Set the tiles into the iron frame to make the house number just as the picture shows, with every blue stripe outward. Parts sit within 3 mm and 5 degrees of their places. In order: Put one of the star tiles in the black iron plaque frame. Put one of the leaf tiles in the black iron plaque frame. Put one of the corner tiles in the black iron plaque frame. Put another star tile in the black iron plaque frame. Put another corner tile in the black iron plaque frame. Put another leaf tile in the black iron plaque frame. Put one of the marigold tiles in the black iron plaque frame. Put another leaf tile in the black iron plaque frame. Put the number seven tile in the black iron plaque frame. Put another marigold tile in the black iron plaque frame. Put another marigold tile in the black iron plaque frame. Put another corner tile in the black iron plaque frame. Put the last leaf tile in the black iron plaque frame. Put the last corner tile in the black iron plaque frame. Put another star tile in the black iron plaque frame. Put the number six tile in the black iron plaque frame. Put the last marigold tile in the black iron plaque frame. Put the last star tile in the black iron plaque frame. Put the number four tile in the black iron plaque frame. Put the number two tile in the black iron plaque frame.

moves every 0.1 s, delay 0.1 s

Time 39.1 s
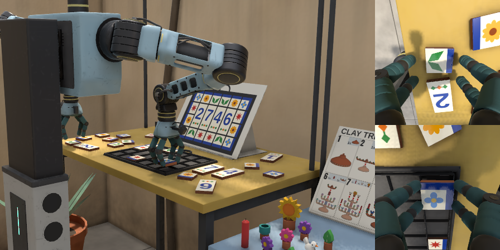C512 R484610626500600500427500431045t519469631i519531631m481530631r481469631e529527571 L383609721500600500576500565062t519539631i519461631m481462631r481538631e333502696

R500510499500500499500t500502499i500496499m500496499r500504499 L500519501
R499506499t500499500i500501500m500501500r500499500 L500515499t500494500i500506500m500506500r500494500
Rt500497500i500503500m500503500r500497500 L500510499t500488500i500512500m500512500r500488500
R500500499t500495500i500505500m500505500r500495500 Lt500488500i500512500r500488500
R500494499t500493500i500508500m500509500r500493500 Lt500497500i500505499m500505499r500495499
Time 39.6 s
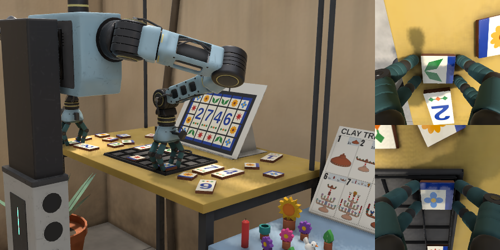C512 R484612626500600500427500431050t519466631i519533631m481532631r481466631e529528572 L383614722500600500576500565047t519531631i519468631m481469631r481532631e335505698

R500488499i500508500m500510500r500495500e503490499 L499502499t500495499i500510498m500510498r500489498
R502487500500499500500t500497500i500504500m500505500r500497500 Lt500491498i500517496m500516496r500483496
R505490501500498500500i500501500m500501500 Lt500490497
R510491502500497500500 Lt500490498
R514491502500496500500 L499500499
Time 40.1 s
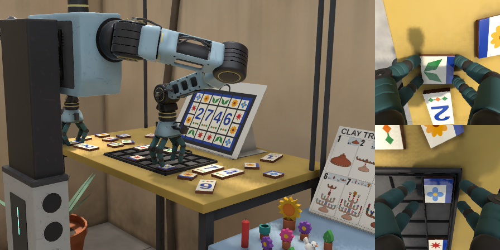C512 R485607626501600500429500430062t519461631i519539631m481539631r481461631e530525571 L383614722500600500576500565045t519530630i519469631m481470631r481531631e335505698

R520491503500495500500 L499493499
R524492503500493500500 L501485498500501500500
R528494504500492500500 L508482493500507500500
R530497504500492500500 L516483484500515500500
R531500504500491500500 L527483474500526500500
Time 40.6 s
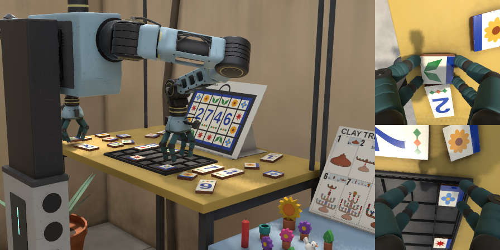C512 R496604628500600500436500423062t519461631i519539631m481539631r481461631e531521566 L385609720500600500580500559045t519530630i519469631m481470631r481531631e334503697

R531501504500491500500 L536482465500535500500
R531501505500491500500 L541486460500541500500
R530501505500492499500 L544493459500543500500
R530501505500492499500 L546498462499543500500
R530500505500492499500 L549500465499543500500
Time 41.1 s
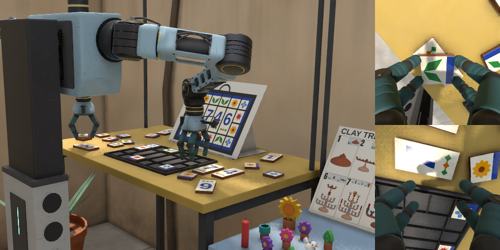C512 R509604630500600500446500416062t519461631i519539631m481539631r481461631e531519564 L402604704499600501600501506045t519530630i519469631m481470631r481531631e338509701

R530500504500492500500 L550501466499543500500
R530500504501491500500 L551501464500543499500
R530501504501491500500e501494500 L549501460500543499500
R531501505501491499500e501495502 L547500456500543499500e547542515
R530500505500492499500 L542500452500543499500
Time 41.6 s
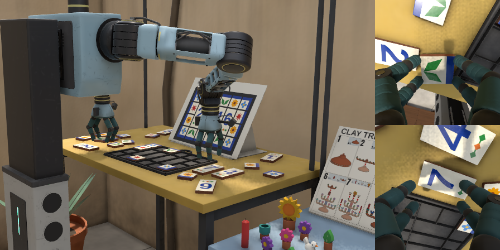C512 R522604632500600500458500409062t519461631i519539631m481539631r481461631e532518563 L423604688500600500583500445045t519530630i519469631m481470631r481531631e353528709

R530500505500492499500 L538500450500543499500
R530501504500492499500 L536501451500543500500
R530500504500491500500 L537501453500543500500
R530500504500491500500 L540501455499543500500
R530500505500492500500 L542500456499543499500
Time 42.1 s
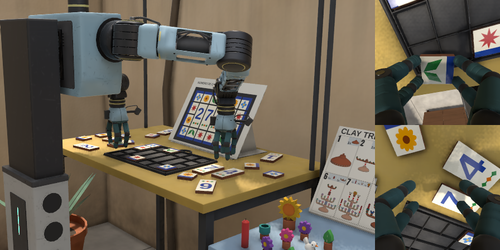C512 R535604635500600500470500405062t519461631i519539631m481539631r481461631e531518565 L440604668500600500533501406045t519530630i519469631m481470631r481531631e378543711

R530501505500492499500 L543500457499543499500
R530501505501492499500 L543500458500543499500
R529501504501491499500 L543500458500543499500
R529502504501492499500 L543500458500543499500
R526504504500492499500 L543503457500543500500
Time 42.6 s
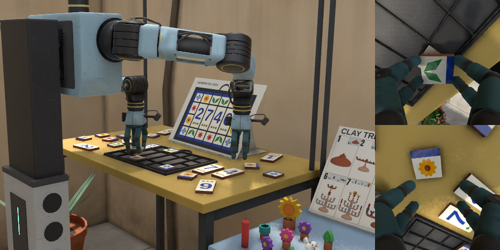C512 R548604637500600500482500402062t519461631i519539631m481539631r481461631e531519569 L459604650500600500470500405045t519530630i519469631m481470631r481531631e405548704

R522506504500494499500 L542505459500541499500
R516506503500495499500 L536506465499535499500
R511504502 L528506473499528499500
R506502501500498499500 L516504484499517499500
hold
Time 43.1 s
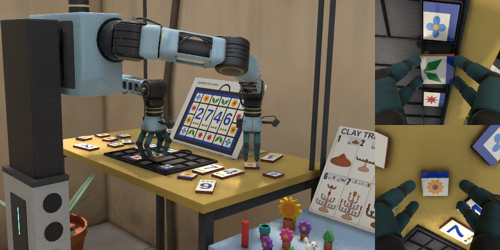C512 R556606638500600500489500401062t519461631i519539631m481539631r481461631e530521572 L474606636499600500428500430045t519530630i519469631m481470631r481531631e424546694

L501501498
hold
hold
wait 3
L498501500
R498500500
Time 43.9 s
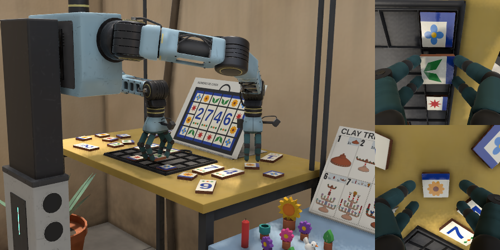C512 R556606638501600500489500401062t519461631i519539631m481539631r481461631e530521573 L474606636500600500427500431045t519530630i519469631m481470631r481531631e424546693

hold
L499500500
R499500500
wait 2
R500512501 L499508500500501500500
R501523502500501500500 L499514501500502500500
R501526501 L499517501
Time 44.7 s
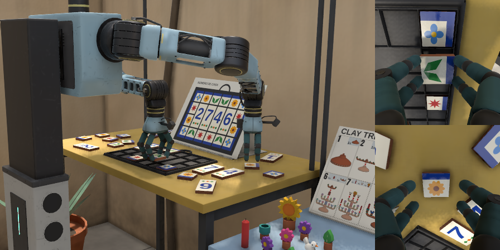C512 R556608639500600500489500401062t519461631i519539631m481539631r481461631e530523574 L474608636500600500427500432045t519530630i519469631m481470631r481531631e423547693

R501520501t500506500i500494500m500494500r500506500 L499515501t500493499i500512498m500511498r500488498
R500511500501500500500t500512500i500488500m500488500r500512500 L499510499t500498500i500504500m500504500r500496500
R499505500t500512500i500488500m500488500r500512500 L498506499t500501500i500499500m500499500r500501500
Rt500503500i500495500m500495500r500505500 Lt500503500i500497500m500497500r500503500
Rt500505499i500490498m500490498r500509498 L499500500t500505500i500495500m500495500r500505500
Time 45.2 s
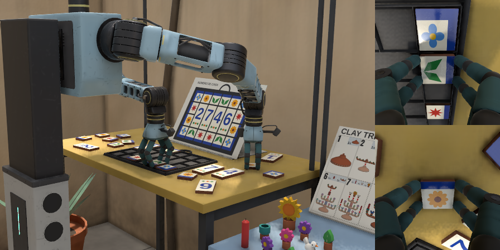C512 R556614639500600500489500401046t519469631i519532631m481532631r481469631e529526576 L474612636500600500426500433048t519531631i519467631m481468631r481531631e423548693

R499502500t500510498i500483496m500484496r500516496 L499494500t500508500i500493500m500493500r500508500
Ri500483496m500483496 L498487501500499500500t500508500i500495500r500509500
L494483509501494500500t500504500i500497500m500497500r500505500
R499500500 L487482520501488500500t500501500r500501500
R499493500 L477486537500478500500
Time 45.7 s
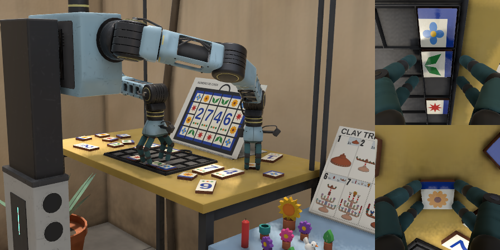C512 R556614639500600500489500401045t519470631i519531631m481531631r481470631e529526576 L473608638500600500429500430062t519539631i519462631m481462631r481539631e421546696

R497484500 L469490551500469500500e451497533
R491477504500496500500 L462495560500463500500
R482476508500492500500 L460498563500461501500
R466480516500484500500 L459500564500460501500
R453485523500478500500 L460501565501460501500
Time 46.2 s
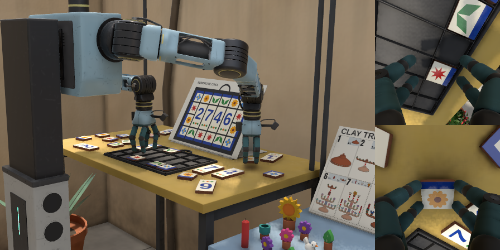C512 R553607641500600501494501400045t519470631i519531631m481531631r481470631e530521574 L459604660500600500468500405062t519539631i519461631m481462631r481539631e397543709

R443491528499473500500e497492517 L459501565501460501500
R438495531499471500500e495494525 L459501565501460501500
R436499531500470500500 L459501564501460501500
R436501531500469501500 L460501564501460500500
R437500531500469501500 L460501564501461500500
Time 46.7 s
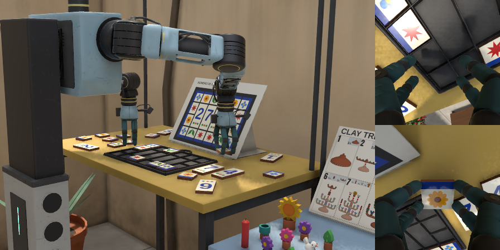C512 R528604653501600500534500406045t519470631i519531631m481531631r481470631e528520584 L442604688500600500527500404062t519539631i519461631m481462631r481539631e369534713

R438501530500470501500 L461502562501462500500
R447504525500475500500 L466505553501468500500
R460508519501481500500 L474507541501475500500
R476508510501489500500 L485506524501485501500
R489505504 L493504511
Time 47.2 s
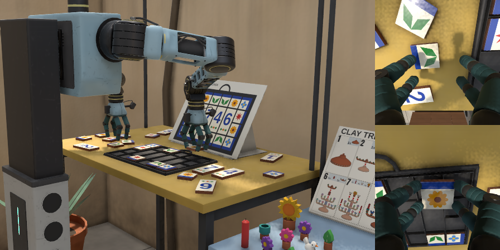C512 R506605665501600500567499426045t519470631i519531631m481531631r481470631e522522596 L428606712500600500569500428062t519539631i519461631m481462631r481539631e356526711

L498502502500498500500
hold
hold
hold
hold
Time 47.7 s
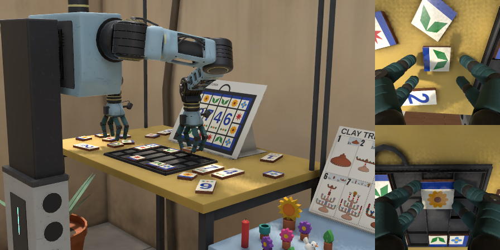C512 R504606665500600500568500427045t519470631i519531631m481531631r481470631e522522597 L427606713500600500572500430062t519539631i519461631m481462631r481539631e355526711

hold
R501501498 L500500498
hold
L501500498
hold
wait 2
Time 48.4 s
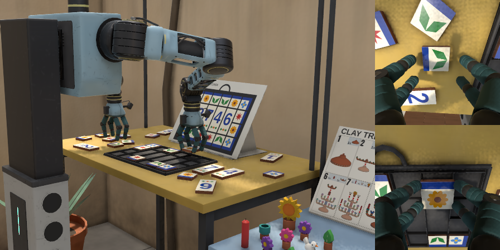C512 R505606665500600500568500427045t519470631i519531631m481531631r481470631e522522596 L428606713500600500572500430062t519539631i519461631m481462631r481539631e356526711

R500508500 L500505501
R500514500500501501500 L500509504
R500517500 L500516503
R499515500t500507499i500488498m500488498r500512498 L500519502
R499510499t500502499i500496499m500496499r500504499 L499519500
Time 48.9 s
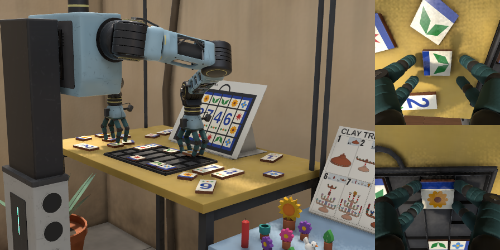C512 R505611665499600500568500426045t519470631i519531631m481531631r481470631e521525597 L428610714500600500572500430062t519539631i519461631m481462631r481539631e357528711

R499506499t500499500i500501500m500501500r500499500 L499515499t500494500i500506500m500506500r500494500
Rt500497500i500503500m500503500r500497500 L499510499t500487500i500512500m500512500r500488500
R500500499t500495500i500505500m500505500r500495500 L500506499i500512500r500488500
R500493499t500493500i500507500m500507500r500492500 Lt500497500i500506499m500506499r500494499
R500487498i500505500r500494500 Lt500495499i500511498m500511498r500490498
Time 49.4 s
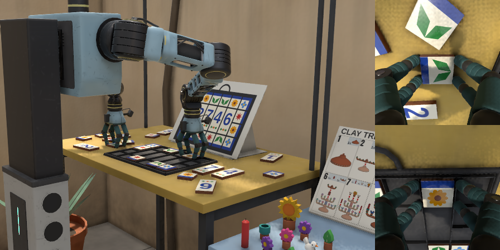C512 R505611665499600500568500426055t519464631i519536631m481535631r481465631e521525597 L428614714500600500572500430047t519531631i519468631m481468631r481531631e358529711

R501486497m500503500 Lt500490498i500518496m500518496r500484496
R502488495r500499500 Lm500517496
R503488492
R503488488 L500500499
R506490481 L500493499
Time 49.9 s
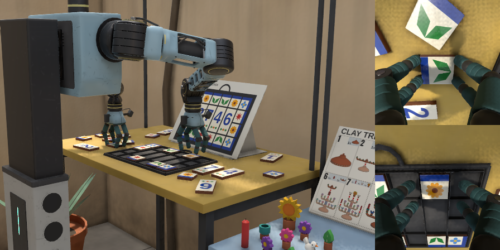C512 R506606663500600500568501426061t519461631i519538631m481538631r481461631e523522594 L428614714500600500572500430045t519530631i519469631m481470631r481531631e358530711

R508494475 L500484497500499500500
R509498471499499500500 L502477491500493500500
R510500469e510493477 L506476482500485500500
R510500469e510491474 L510480471500474500500
R510501469 L514486462500465500500
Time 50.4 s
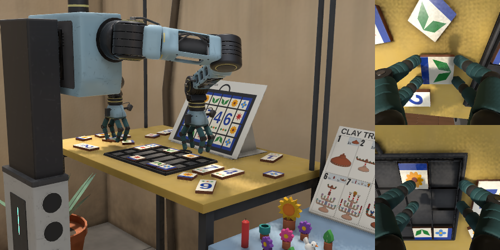C512 R510604652500600500568500427061t519461631i519538631m481538631r481461631e528519584 L430606709500600500581500442045t519530631i519469631m481470631r481531631e357528711

R510501469 L516492457500460500500
R510501469 L517496454500458500500
R510501469 L516499453500458500500e523517502
R510501469500499500500 L516500453500457500500
R510501469 L517501453500457500500
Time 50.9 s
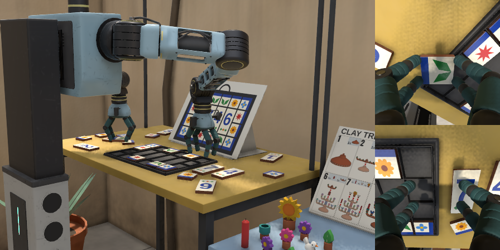C512 R514604639500600500569500427061t519461631i519538631m481538631r481461631e531517571 L437604691500600501600500499045t519530631i519469631m481470631r481531631e365534712

R510501470 L517501453499457500500
R509503474 L517501454499458500500
R507505478 L516502455499459500500
R505507483 L513505461500465500500
R503507487 L510508469500472500500
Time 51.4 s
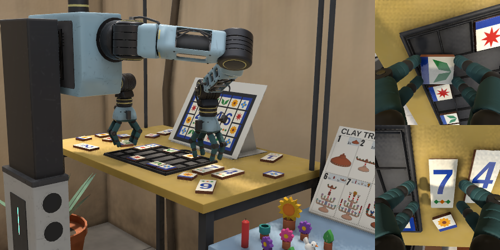C512 R518605628500600500569501428061t519461631i519538631m481538631r481461631e532516561 L444604672499600500583500556045t519530631i519469631m481470631r481531631e377546709

L506507481500483500500
hold
R500501499
hold
L499501500500500499500
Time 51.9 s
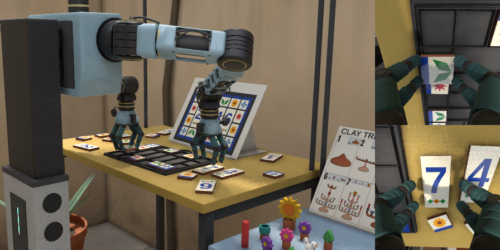C512 R519606626500600500569500428061t519461631i519538631m481538631r481461631e532517559 L445606667499600500573501568045t519530631i519469631m481470631r481531631e381550707

hold
hold
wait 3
R498501500 L499501500
hold
hold
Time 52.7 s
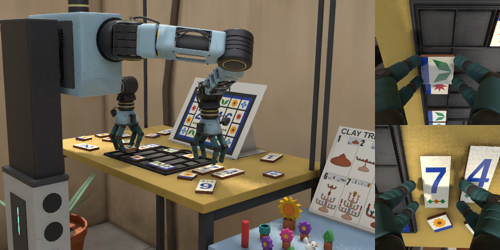C512 R518606626500600500569500428061t519461631i519538631m481538631r481461631e532517560 L445606667500600500573500568045t519530631i519469631m481470631r481531631e380550707

hold
hold
R500512501 L499508499
R500523502 L499515499
R500525502 L498517499
R500519501t500506500i500494500m500494500r500506500 L499514500t500493499i500512498m500512498r500488498
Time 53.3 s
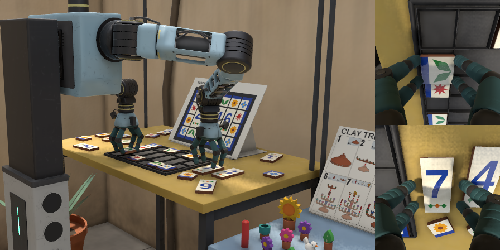C512 R518612627500600500569500428061t519461631i519538631m481538631r481461631e531519562 L445610667500600500573500568045t519530631i519469631m481470631r481531631e380551706

R499511500t500512500i500488500m500488500r500512500 L499510500t500497499i500504499m500504499r500496499
R499507499t500509500i500492500m500492500r500508500 L499506499t500501500i500499500m500499500r500501500
Rt500504500i500494499m500494499r500506499 Lt500503500i500497500m500497500r500503500
Rt500506499i500488498m500489498r500511498 L499500499t500505500i500495500m500495500r500505500
Rt500510498i500482496m500483496r500516496 L499494499t500507500i500492500m500492500r500507500
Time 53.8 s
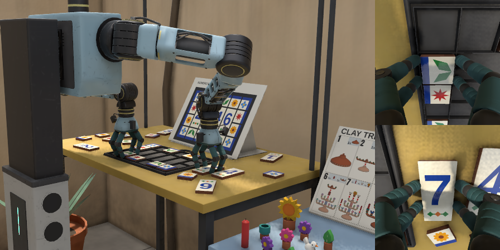C512 R518614627500600500569500428046t519469631i519531631m481531631r481469631e531521563 L445612667500600500573500568050t519534631i519468631m481468631r481534631e379551706

L499488501i500491500m500491500
Ri500484497 L495483510500496500500i500495500m500495500r500503500
R499500499 L490483522500490500500t500501500i500499500m500499500
R499493499 L483486539500481500500
R498484500 L477489553500474500500
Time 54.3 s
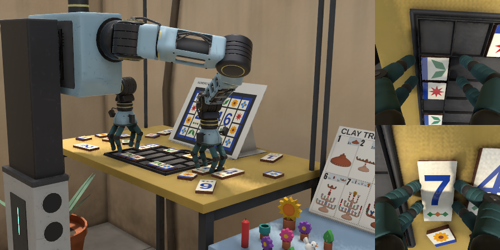C512 R518614627500600500569500428045t519470631i519531631m481531631r481470631e531521563 L442606674500600500566500575062t519539631i519461631m481461631r481539631e374547708

R493479505 L472494562500470501500
R485478512 L470497565501468500500
R474481523e500492525 L469499567501468500500
R464484532 L469500568501468500500
R456489539 L470500568500468500500
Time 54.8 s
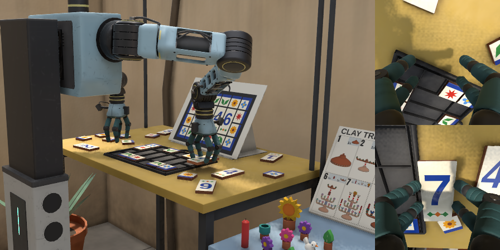C512 R511605634500600500569500428045t519470631i519531631m481531631r481470631e531517568 L430604701500600500526500597062t519539631i519461631m481461631r481539631e356532709

R452494542 L470500568501467500500
R450498543 L470500568501467500500
R451500543500501500500 L470500567501468500500
R451500544 L470500567501468500500
R450501544 L470500567501468500500
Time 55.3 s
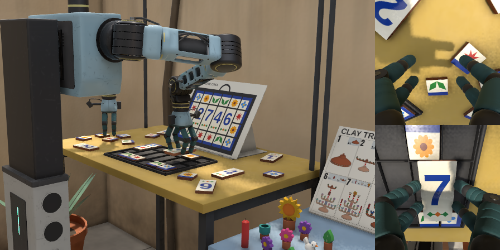C512 R491604652500600499569499427045t519470631i519531631m481531631r481470631e525521591 L418604731500600499477501597062t519539631i519461631m481461631r481539631e349524708

R450501544 L469502567501468500500
R451502541 L470503565501468500500
R459504535 L475505555501473500500
R469507526 L481507541501479501500
R482507515 L489505524501488501500
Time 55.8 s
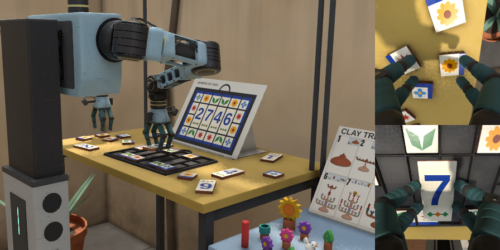C512 R472605669500600499568499427045t519470631i519531631m481531631r481470631e511525610 L406605757500600499439501579062t519539631i519461631m481461631r481539631e352526709

L495503510
hold
hold
L500501498501500500500
hold
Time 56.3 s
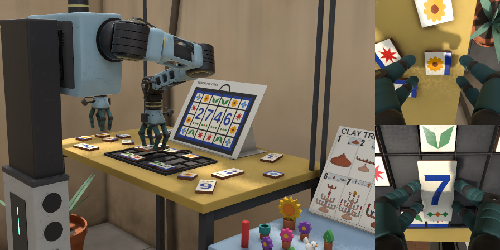C512 R470606671500600500568500427045t519470631i519531631m481531631r481470631e510526611 L405606760500600500435500576062t519539631i519461631m481461631r481539631e353527709

hold
R500500499
hold
hold
R501500499 L501499498
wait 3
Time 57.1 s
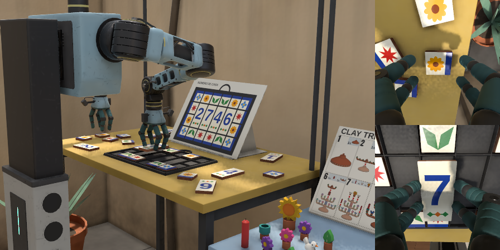C512 R470606671500600500568500427045t519470631i519531631m481531631r481470631e510526611 L405606759500600500435500576062t519539631i519461631m481461631r481539631e352527709

hold
R500508498 L501504501
R501514498 L501509502
R501517498 L501516502
R500515499t500507499i500488498m500488498r500511498 L501520501e507506501
R499510499t500502500i500496500m500496500r500504500 L500519500
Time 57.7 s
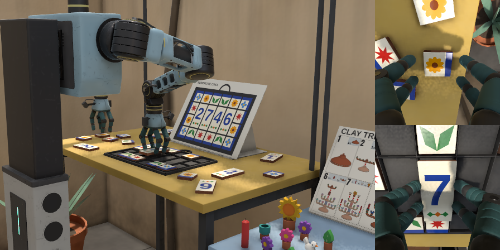C512 R470611671500600499568500427045t519469631i519531631m481531631r481469631e509529611 L405611760500600500435500576062t519539631i519461631m481461631r481539631e355529710

R499506499501500500500t500499500i500501500m500501500r500499500 L500514499t500494500i500506500m500506500r500494500
Rt500497500i500503500m500503500r500497500 L500509499t500488500i500512500m500512500r500488500
R500500499t500495500i500505500m500505500r500495500 Lt500488500i500512500m500512500r500488500
R500493499t500493500i500507500m500507500r500493500 L500503499t500497500i500505500m500505500r500495500
R501487498t500495500i500505500m500505500 Lt500495499i500510498m500510498r500490498
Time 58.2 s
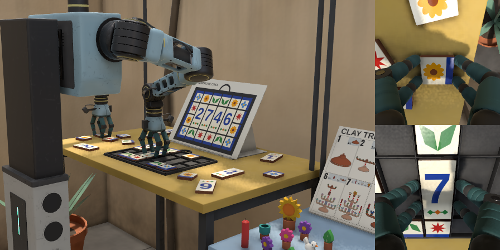C512 R470612671500600500568500427055t519464631i519535631m481535631r481465631e508529611 L406614760500600500435500576047t519531631i519468631m481468631r481531631e356530710

R502485495500502500500r500497500 Lt500491498i500517496m500517496r500484496
R504487491500505500500 Lt500490498r500483496
R507488484500508500500 Lt500490498
R510488478500511500500 L500500499
R514491470499514500500e521488479 L500492499
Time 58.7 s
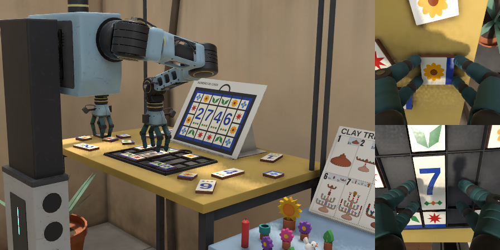C512 R472605667500600501562501422060t519462631i519538631m481538631r481462631e514525607 L406614760500600500435500576045t519530631i519469631m481469631r481530631e356530710

R517495464499518500500 L501484497500501500500
R519498459499520500500 L508479491500506500500
R519500456500522501500 L519479481500512500500
R520501455500522501500 L533481468500521500500
R521501455499522500500 L546483457500528500500
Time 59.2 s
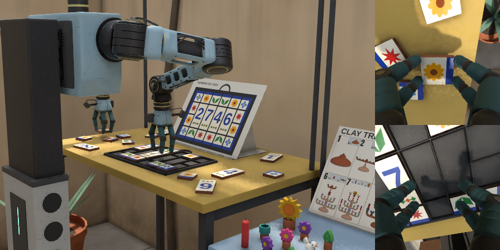C512 R480604651500600501537501407060t519462631i519538631m481538631r481462631e524522593 L411607755500600500445500583045t519530631i519469631m481469631r481530631e354528710

R521501456499522500500 L554488449500534500500
R520501456499522500500 L558494446500536500500
R520502456499522500500 L559499444499537500500
R520502456499522500500 L560500444499537500500
R520502456499521500500 L559500444500537500500
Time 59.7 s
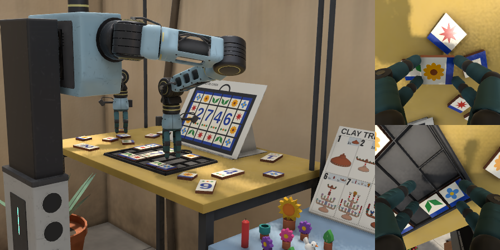C512 R489604632500600501506501400060t519462631i519538631m481538631r481462631e530521574 L435604733499600500494500600045t519530631i519469631m481469631r481530631e364534712

R520501456499521500500e504495451 L559500444500537499500
R519501456499521500500e501494450 L559500444500537499500
R519501457499521500500e498493450 L559501444500537499500
R517504462499519500500 L559501445500537500500
R514506468499517500500 L557503446500536500500
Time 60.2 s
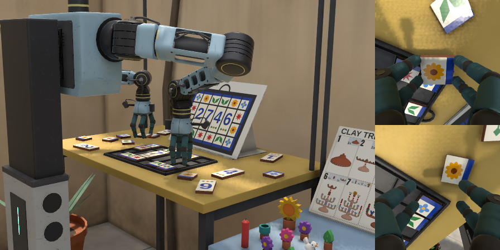C512 R498604614500600501475501403060t519462631i519538631m481538631r481462631e531519552 L461604709500600500547500588045t519530631i519469631m481469631r481530631e385543711

R511507475499513500500 L549505454500530500500
R508507481500509500500 L537507464500523499500
R504505489500505500500 L522506479500514499500
L509504489
L502501497
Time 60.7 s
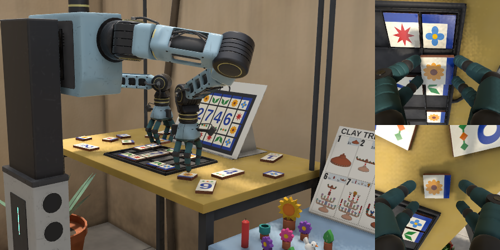C512 R501606607500600500462500407060t519462631i519538631m481538631r481462631e528519543 L476606696499600500573500569045t519530631i519469631m481469631r481530631e401546707

hold
hold
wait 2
L499501500
L498501501
hold
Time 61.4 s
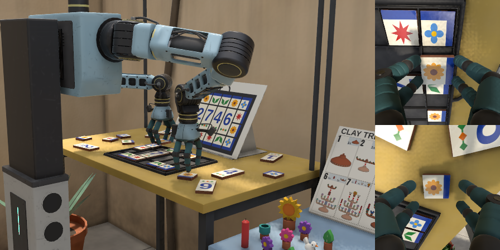C512 R501606607500600500462500407060t519462631i519538631m481538631r481462631e529519543 L476606696500600500573500569045t519530631i519469631m481469631r481530631e401546707

hold
hold
R499513500 L499508499
R498523501500501500500 L499514499500501500500
R499525501 L499517500
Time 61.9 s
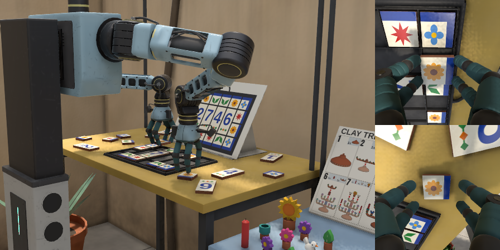C512 R501610607500600500462500407060t519462631i519538631m481538631r481462631e529521545 L476608696500600500573500568045t519530631i519469631m481469631r481530631e401546707

R499519501t500506500i500494500m500494500r500506500 L499515500t500493499i500512498m500512498r500488498
R499511500t500512500i500488500m500488500r500512500 L499510500t500498499i500504499m500504499r500496499
R499506499t500502500i500497500m500497500r500503500 Lt500501500i500499500m500499500r500501500
Rt500505500i500491499m500491499r500509499 L499502500t500503500i500497500m500497500r500503500
Rt500509498i500486497m500486497r500514497 L499500499t500505500i500495500m500495500r500505500
